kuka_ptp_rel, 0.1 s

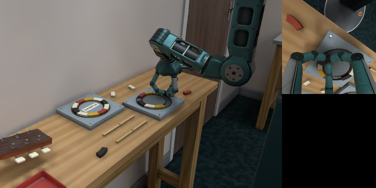R joints -1 -9 116 -41 -105 -98, 319 -66 34, 0 0 -100, 5 100 0, 16, tips 0 -19 137, 11 6 137, -15 9 137. Torso joints 771. Base. Camera -85 801 508, 46 -77 -45, -85 -53 3

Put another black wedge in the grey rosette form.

PTP_REL {A1 -0.32, A2 -0.03, A3 0.02, A4 -0.07, A5 -0.52, A6 0.62}
GRIP(0.6)
